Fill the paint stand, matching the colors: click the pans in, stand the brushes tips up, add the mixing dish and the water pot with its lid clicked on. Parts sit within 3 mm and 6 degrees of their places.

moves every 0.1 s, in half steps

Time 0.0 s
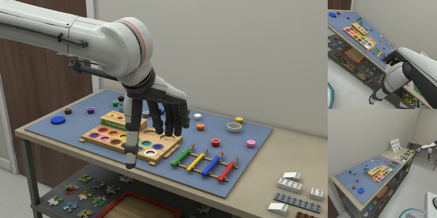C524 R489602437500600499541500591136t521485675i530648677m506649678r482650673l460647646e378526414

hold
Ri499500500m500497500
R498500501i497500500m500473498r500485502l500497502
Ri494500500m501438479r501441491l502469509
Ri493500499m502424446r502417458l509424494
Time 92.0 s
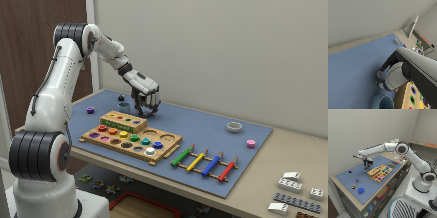C524 R481660611501600500598499478016t521541677i521594678m509561605r486557594l470556584e433563516

Rt500505500i500494500
Rt500505500i500494500
Rt500501499i500498499
Rt500506498i501493498m499500499r500500498l501500499
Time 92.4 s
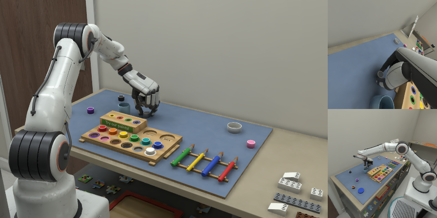C524 R481660611501600500598499478012t521543677i521590678m509562605r486557594l470556584e433563516

R501498498t501511497i502489497m500500496r500500496l501501496
R501496498t501515496i502486496m500499495r500500496
R501490496m500500495r500500496l501501496
R500482494m500500495r500500496l501501497
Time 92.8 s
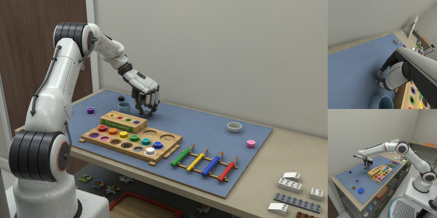C524 R481659611501600500598499478010t521544676i522589678m509562600r486557589l470557579e433562516

R500470485m500500496r500500496l500501497
R499458473m500500496r500501496l500500497
R499448446500498500500m500500496r500501496l500501497
R498448421500494500500m500500496r499501496l500501497
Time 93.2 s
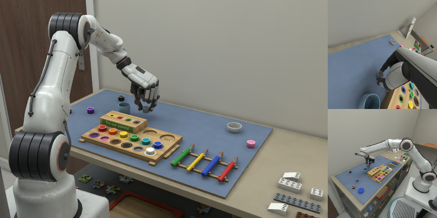C524 R481650602501600500598499480010t521544676i522589678m509562594r486558584l470558575e433555510

R497454403501492502500m500500496r499501497l500501497
R495466397498492501500
R496476393498492501500m500501497r500502498l500501498
R496482393498490501500
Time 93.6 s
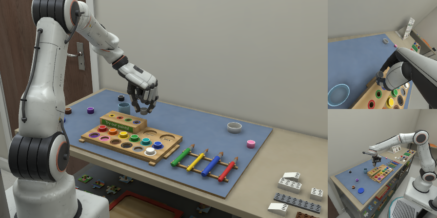C524 R480644580500600501599500486010t521544676i522589678m510562590r486559580l469559572e431538489

R495488389498490501500t502514496m500502498r500502499
R495494389498490501500r499502499
R496500393498492501500
R495506391498492501500
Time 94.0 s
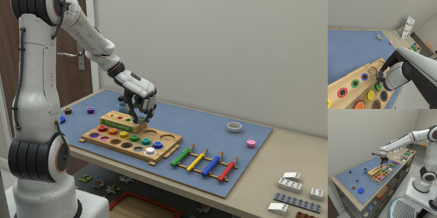C524 R478643557500600501600500494011t522544676i522589678m510564589r485561580l469560572e428529467

R495514391498492499500
R496520399498494499500
R496526422498496501500
R498530442
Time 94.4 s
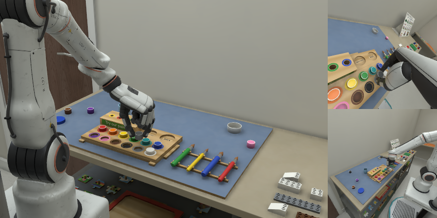C524 R477649537500600501600500499011t522544676i522589678m510564589r485561580l469560572e425526449

R499526469
R500522485
R501514496
R499506498498500501500
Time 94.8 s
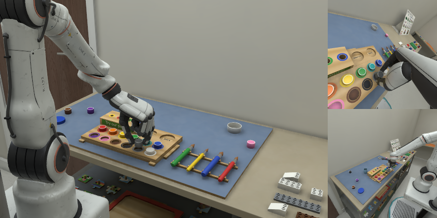C524 R477653534500600501600500499011t522544676i522589678m510564589r485561580l469560572e425526449

R500500500
hold
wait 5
R500500500
hold
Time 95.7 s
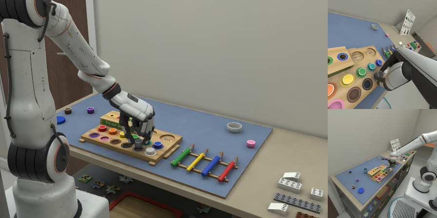C524 R477653534500600500600500499011t522544676i522589678m510564589r485561580l469560572e425526450

hold
hold
R499502498
R497506497
R497508497
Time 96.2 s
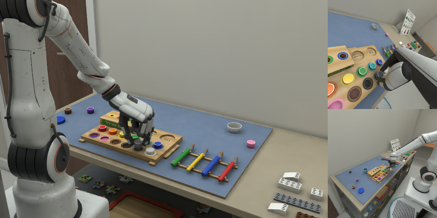C524 R477654534500600500600500499011t522544676i522589678m510564589r485561580l469560572e425526450

R499508498t500513497i502486496
R499508498
R499508498t500510497i501490497
R499506498t501504499i501497499
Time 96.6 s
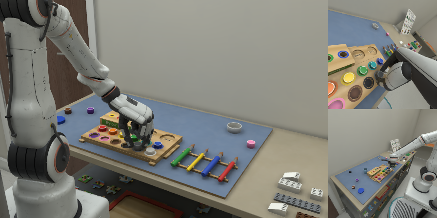C524 R476656534500600500600500499011t521544676i522589678m510564589r485561580l469560572e425527451

Rt501500500i500501500
R502500499t501499500i500501500
Rt500498500i500501500
Rt500498500i500502500
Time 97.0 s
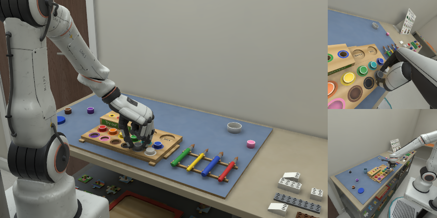C524 R477656534500600500600500499015t522542677i522592678m510564589r485561580l469560572e425527452

Rt500497500i500503500
Rm500500501r500500501l500500501
R499498498t500498500m500499507r501497504l500499502
R499490498m499499508r501497509l500497507
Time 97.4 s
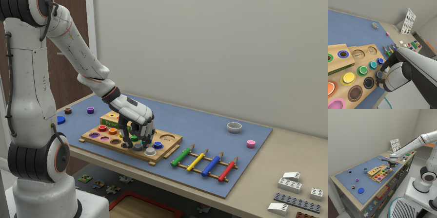C524 R476656534500600500600500499018t522539677i522595678m510563593r486559582l468559574e425527452

R501482498t500498500i500501500r500499506l501495507
R506480500501500502500t500498500m500497506r500499504l501498507
R509484502500500506500t500503500i500496500m500499509r500499507l501499506
R509488502499500511500t500505500i500494500m500500508
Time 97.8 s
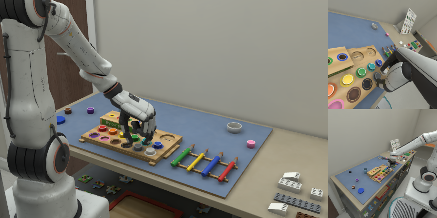C524 R478652534497600500600503499016t522540677i522594678m509561603r486557592l469555583e425526449

R506492500500500513500i500494500
R504494499500500508500t500504500i500494500
R502494499t499504500i500494500
R500498500i500494500
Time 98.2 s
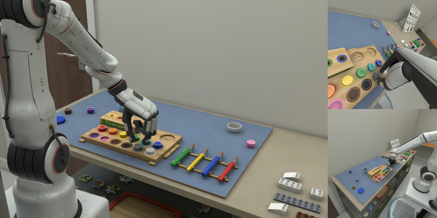C524 R478651534492600500600508499007t521545677i522586679m509562605r486557594l469555584e425526448

R499502498t500504500i501494500
R499504498t500504500i501494500
Rt500504500
R500504500t500504500
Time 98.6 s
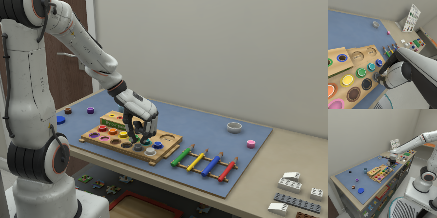C524 R478652534492600500600508499000t521550677i523580679m509562605r486557594l469555584e425526449

R500508500t500504500
R502512499t500502499i500497499
R501514498t501506498i501493497m500500497r500501497l501501498
R499516498t500501500i500501500m500500501r499500500l501500500
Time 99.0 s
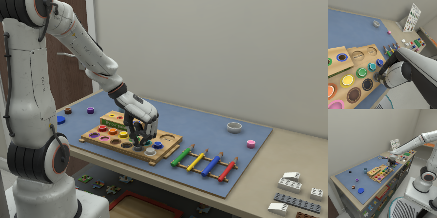C524 R478654534492600500600508499000t522554676i523576677m509562604r486557592l470556583e425526450

R497522497t500499500i500501500m500500501
R499528496t500503499i500496499m500500499r500500499l500500499
R499532496t501508497i502491497m500499495r500500496l501500496
Rt501510497i502489496r500500496l501501496
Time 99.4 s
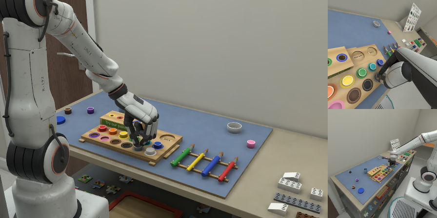C524 R478654534492600501600508499000t522554675i523576677m509561602r486557590l470555581e425526451

R497530497498500501500m500500495r500500496l501501496
Rm500500495r500500496l501501496
Rr500501496
R495526497m500500497l500500498
